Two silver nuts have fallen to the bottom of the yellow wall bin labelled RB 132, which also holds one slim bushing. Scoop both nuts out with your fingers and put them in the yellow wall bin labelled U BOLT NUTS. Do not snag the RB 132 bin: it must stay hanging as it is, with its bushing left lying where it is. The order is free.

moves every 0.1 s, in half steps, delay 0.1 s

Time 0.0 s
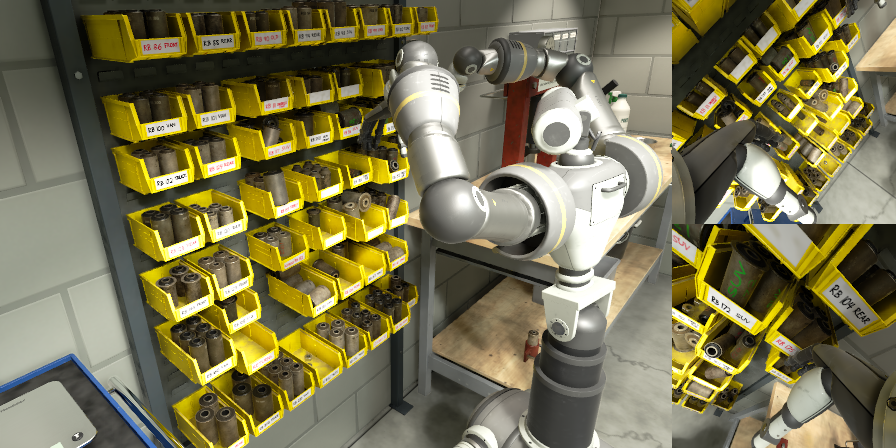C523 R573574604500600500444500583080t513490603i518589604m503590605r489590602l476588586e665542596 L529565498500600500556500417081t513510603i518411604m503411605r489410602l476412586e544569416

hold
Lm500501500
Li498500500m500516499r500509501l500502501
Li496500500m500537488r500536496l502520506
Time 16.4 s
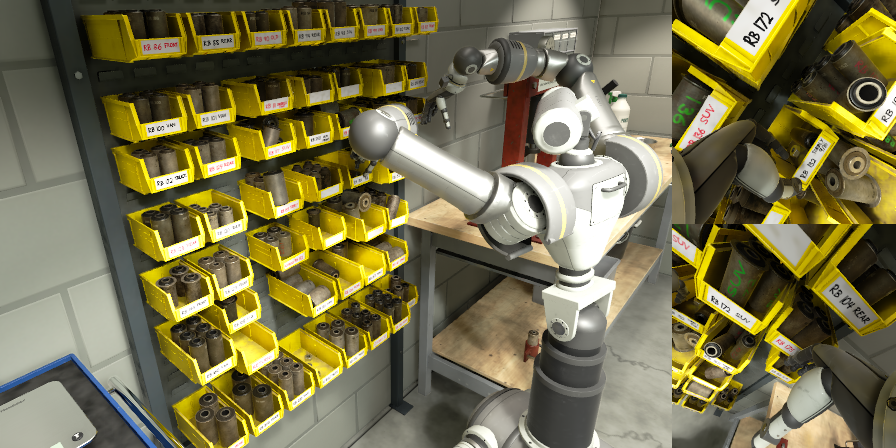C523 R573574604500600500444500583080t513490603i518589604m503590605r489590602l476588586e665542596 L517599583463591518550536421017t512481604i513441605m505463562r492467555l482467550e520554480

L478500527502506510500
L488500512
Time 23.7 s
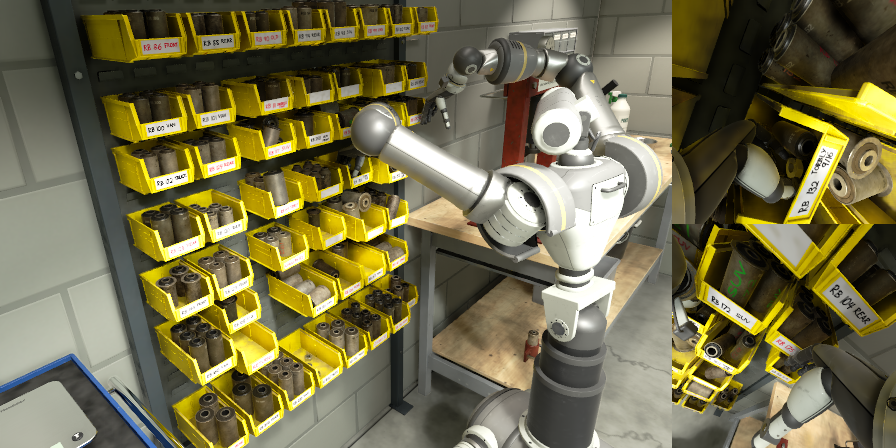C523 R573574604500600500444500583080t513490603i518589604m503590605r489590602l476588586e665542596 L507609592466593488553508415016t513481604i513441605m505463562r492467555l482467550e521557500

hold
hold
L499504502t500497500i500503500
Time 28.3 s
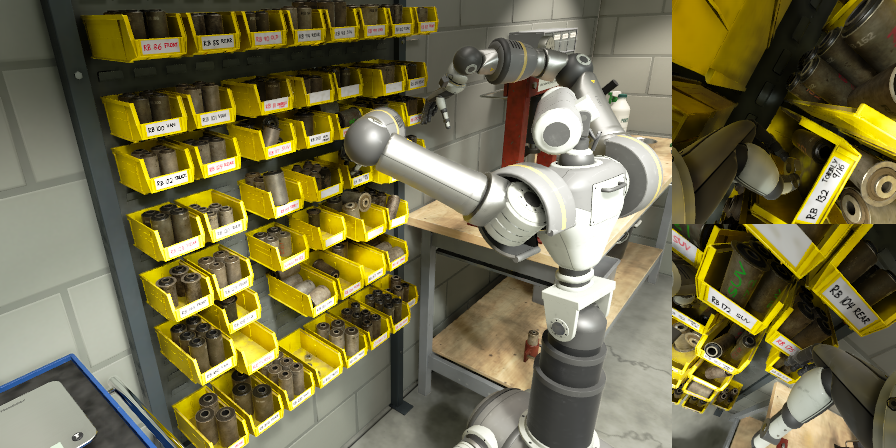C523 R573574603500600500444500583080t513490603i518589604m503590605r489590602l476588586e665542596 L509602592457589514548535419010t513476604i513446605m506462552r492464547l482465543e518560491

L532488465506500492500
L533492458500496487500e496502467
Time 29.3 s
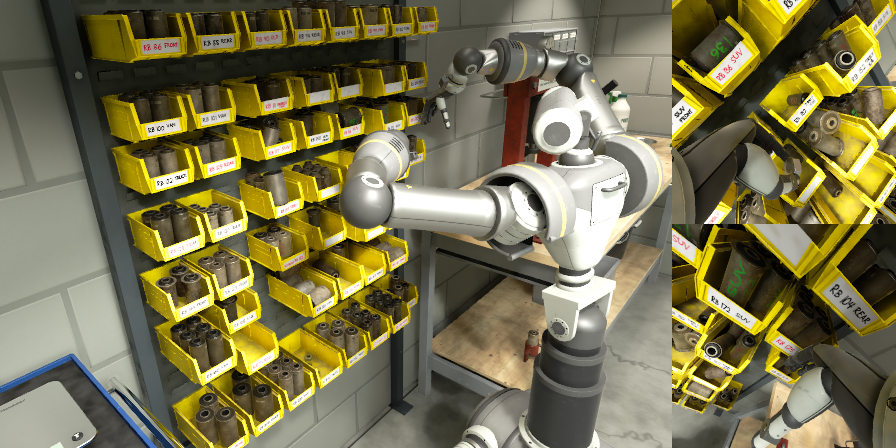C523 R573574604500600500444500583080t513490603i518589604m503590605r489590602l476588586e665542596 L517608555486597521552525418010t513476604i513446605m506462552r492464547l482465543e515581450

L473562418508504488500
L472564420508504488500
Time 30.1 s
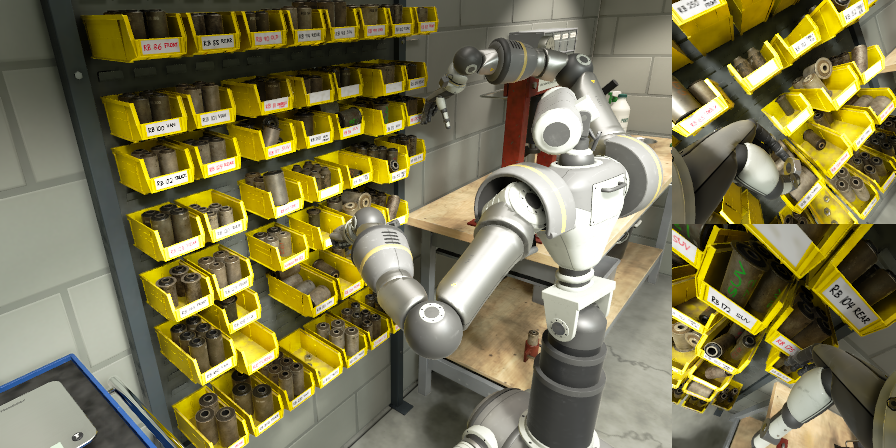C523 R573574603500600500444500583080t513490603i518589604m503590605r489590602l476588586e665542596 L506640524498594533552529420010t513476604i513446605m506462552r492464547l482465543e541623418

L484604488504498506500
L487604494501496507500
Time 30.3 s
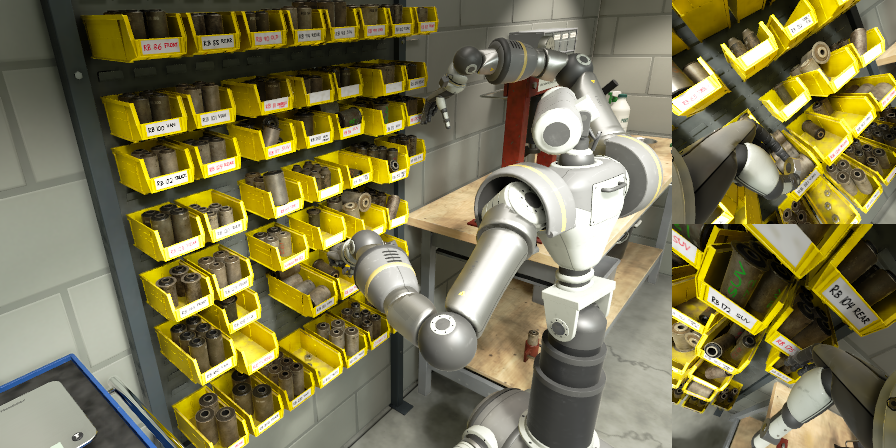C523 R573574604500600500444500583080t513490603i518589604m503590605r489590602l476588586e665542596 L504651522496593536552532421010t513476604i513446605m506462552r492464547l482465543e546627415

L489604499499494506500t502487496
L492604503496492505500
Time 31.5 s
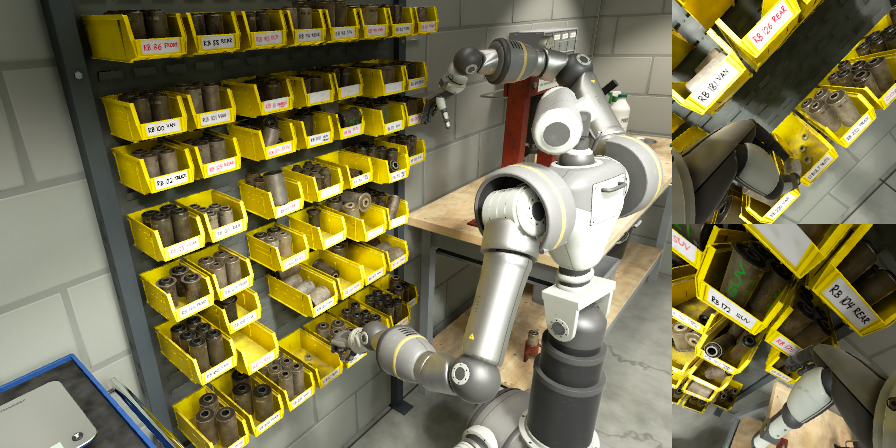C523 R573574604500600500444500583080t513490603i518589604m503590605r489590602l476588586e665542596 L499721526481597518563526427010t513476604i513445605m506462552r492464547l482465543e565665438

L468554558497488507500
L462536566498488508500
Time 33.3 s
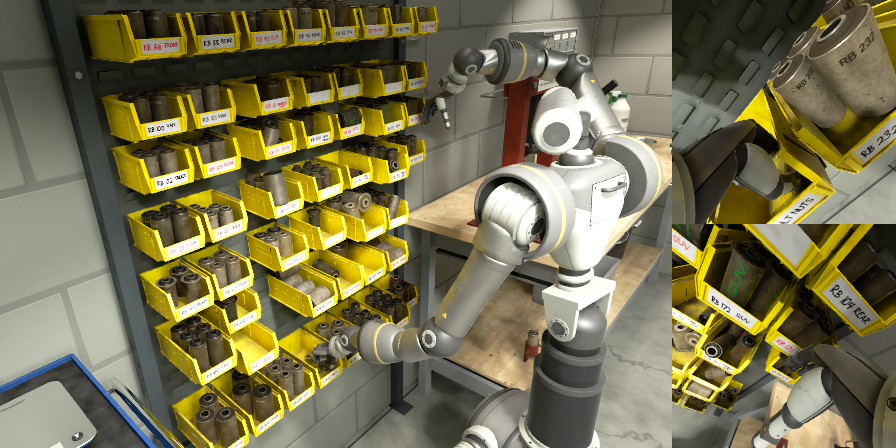C523 R573574604500600500444500583080t513490603i518589604m503590605r489590602l476588586e665542596 L484747550482598502572515432011t513477604i513445605m506462552r492464547l482465543e557673482

L502490501504500502500t500501500
L503478499508500506500i500499500
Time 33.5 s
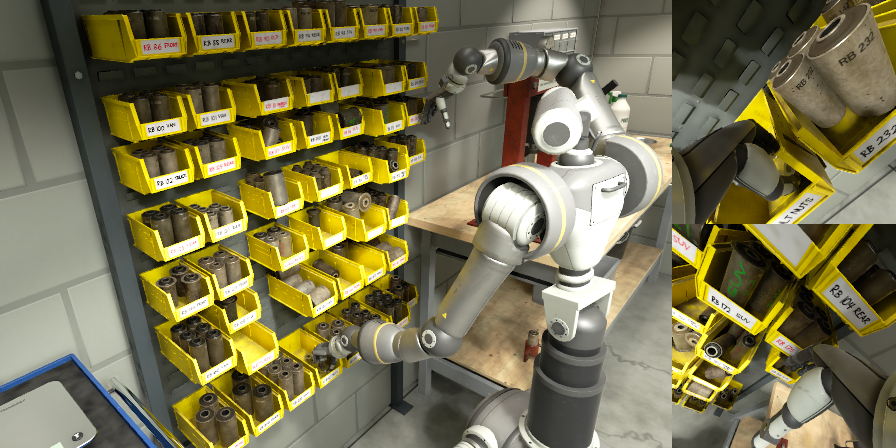C523 R573574604500600500444500583080t513490603i518589604m503590605r489590602l476588586e665542596 L484747550482598502572515432012t513478604i513444605m506462552r492464547l482465543e557673482

L509468491509500509500t500502500i500498500
L516462485510500511500m500501502r500500501l500500501
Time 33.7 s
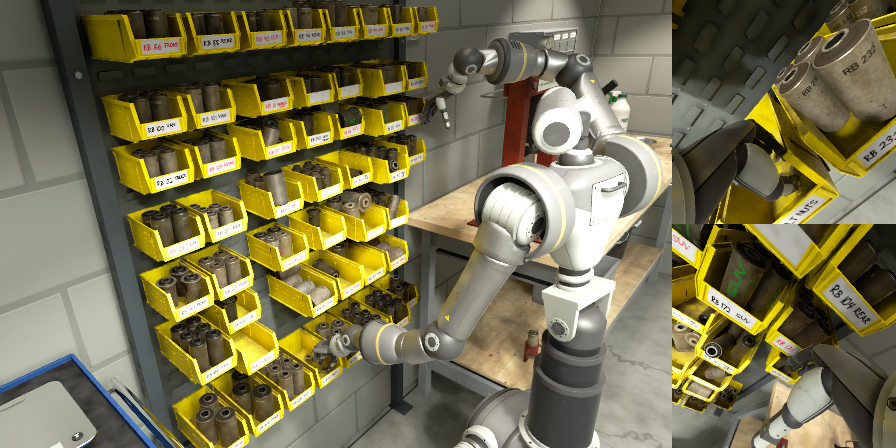C523 R573574604500600500444500583080t513490603i518589604m503590605r489590602l476588586e665542596 L484744550479598506571519433013t513478604i513443605m506462552r492464547l482465543e559674480

L525460476510500511500t500502500i500498500m500501505r500503503l500501503
L533462467509500509500t500502500r500502505
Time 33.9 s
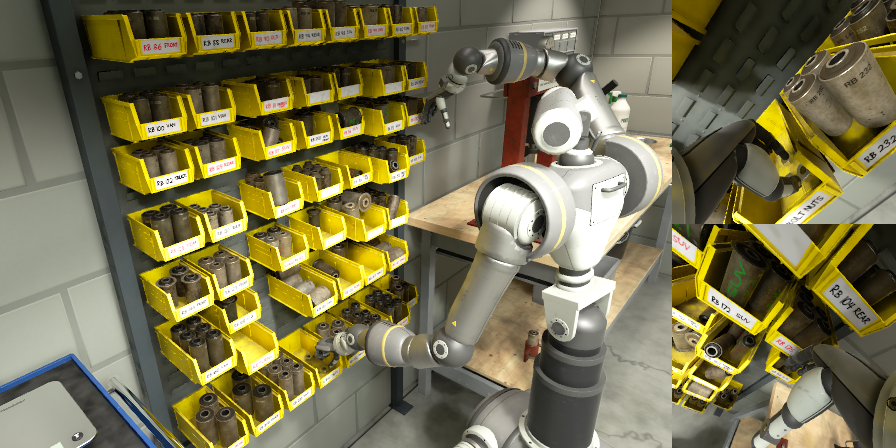C523 R573574604500600500444500583080t513490603i518589604m503590605r489590602l476588586e665542596 L486739548475596510570525433014t513479604i513442605m506463553r492464548l482465543e562675476

L546472455506500505500m500500505r500501503l501502504
L555480446m500500505r500500502l500500503
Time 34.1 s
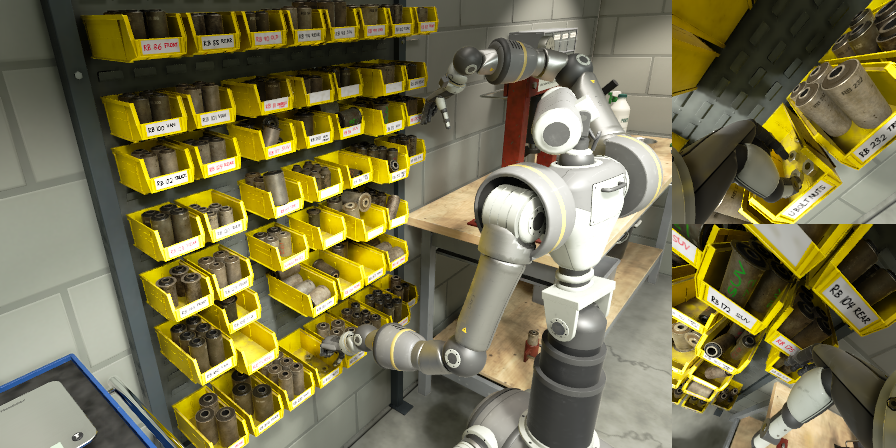C523 R573574604500600500444500583080t513490603i518589604m503590605r489590602l476588586e665542596 L490735544472595512570529434016t513480604i513441605m506463557r492466551l482466546e568677470

L557486445m500500505r500500502
L553488450m500501503l500500501
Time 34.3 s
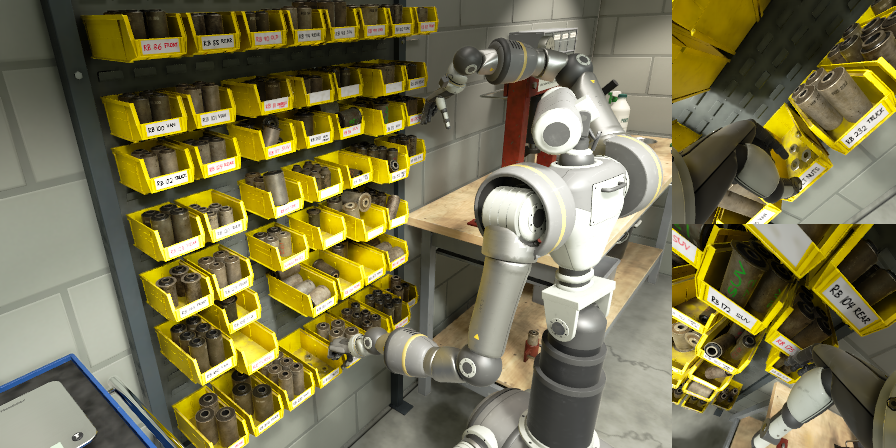C523 R573574604500600500444500583080t513490603i518589604m503590605r489590602l476588586e665542596 L497733538472595513569530434016t513480604i513441605m506463560r492466552l482467548e574677462

L541492460m500500502r500500502l500500501
L527496475r500500503l501501502
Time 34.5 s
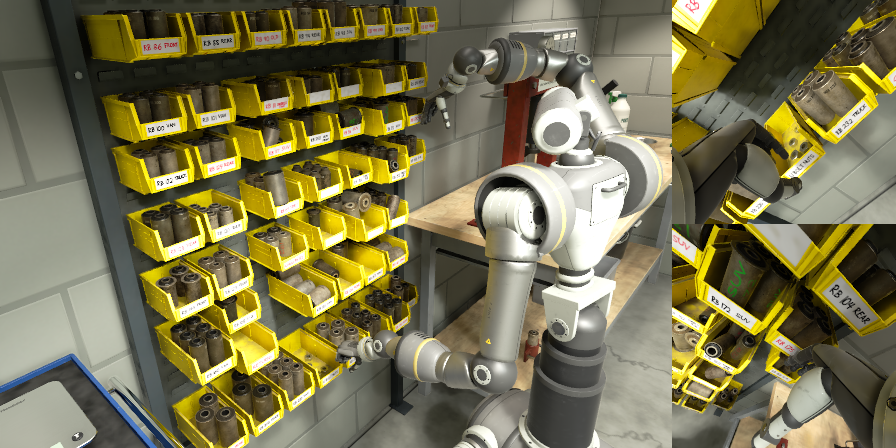C523 R573574604500600500444500583080t513490603i518589604m503590605r489590602l476588586e665542596 L502732532472595513569530434016t513481604i513441605m506464562r492466553l482466548e580677456

L512498488r500500502l500500501
hold
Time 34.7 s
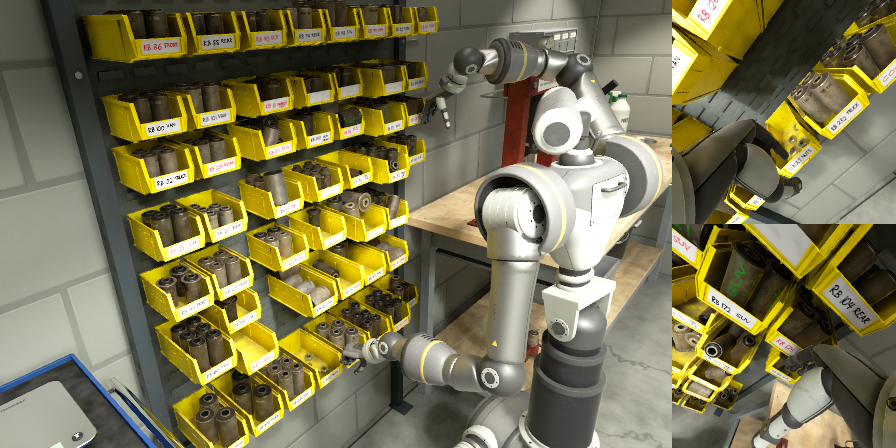C523 R573574604500600500444500583080t513490603i518589604m503590605r489590602l476588586e665542596 L505732530472595513569530434016t513481604i513441605m506464562r492466555l482467549e583676453

hold
Ll501500501
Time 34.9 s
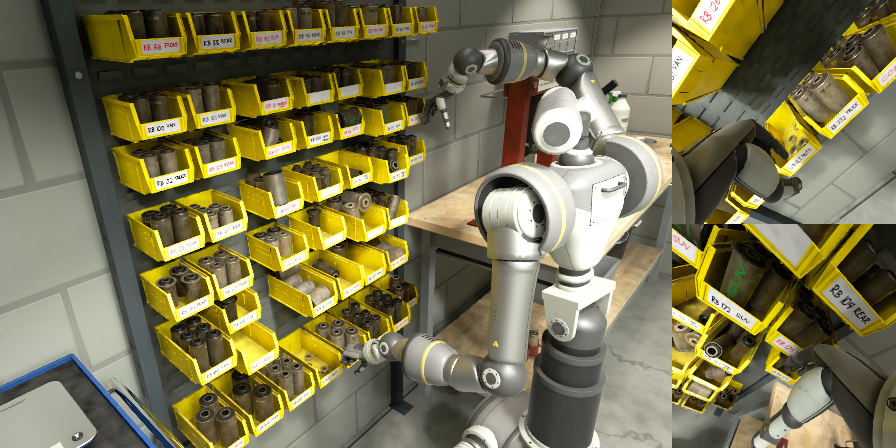C523 R573574604500600500444500583080t513490603i518589604m503590605r489590602l476588586e665542596 L505732530472595513569530434016t513481604i513441605m506463563r492466555l482467550e583676452

hold
hold
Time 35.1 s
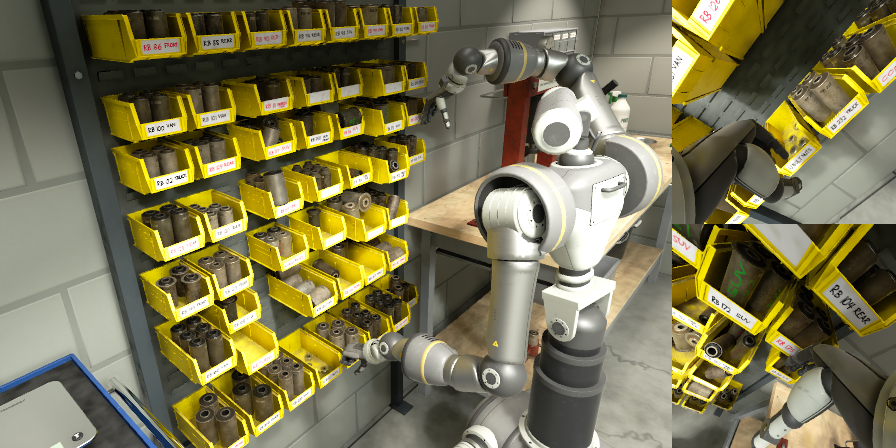C523 R573574604500600500444500583080t513490603i518589604m503590605r489590602l476588586e665542596 L505732530472595513569530434016t513481604i513441605m506463563r492466555l482467550e583676452

hold
hold
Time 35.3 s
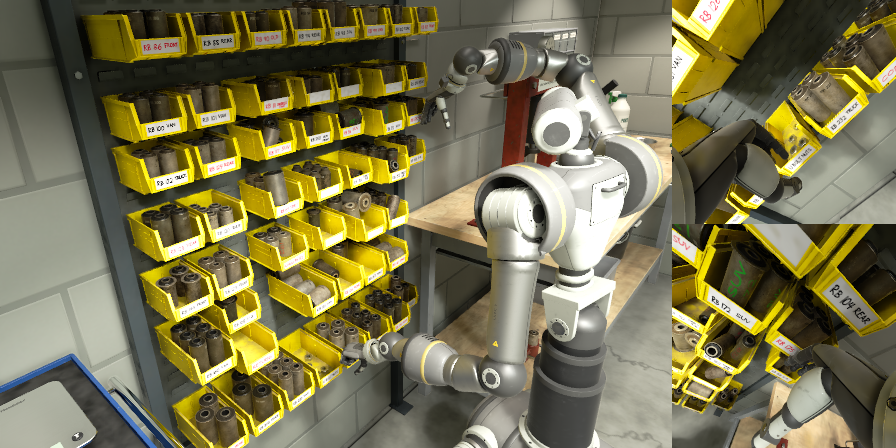C523 R573574604500600500444500583080t513490603i518589604m503590605r489590602l476588586e665542596 L505732530472595513569530434016t513481604i513441605m506463563r492466555l483467550e583676452

hold
hold
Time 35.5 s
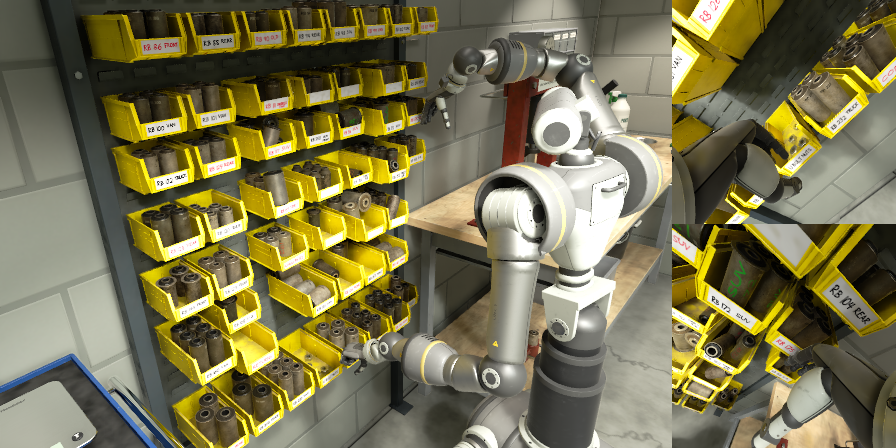C523 R573574604500600500444500583080t513490603i518589604m503590605r489590602l476588586e665542596 L505732530472595513569530434016t513481604i513441605m506463563r492466555l483467550e583676453

done
